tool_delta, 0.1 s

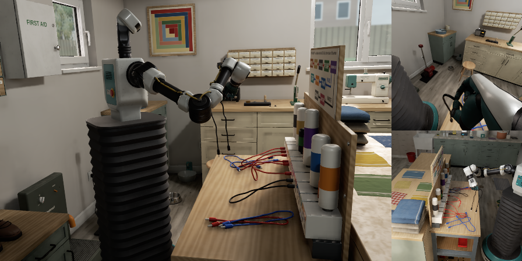R 109 235 1662, -51 86 3, 8 1 100, 0, tips 18 36 106, 19 50 108, 7 45 63, -10 43 56, -22 42 51. Base. Camera 593, -1 22 98, 100 4 0

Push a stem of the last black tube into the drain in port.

R501498500500500500501t504527479i506476478m500500500r500500500l500500500 B485486502
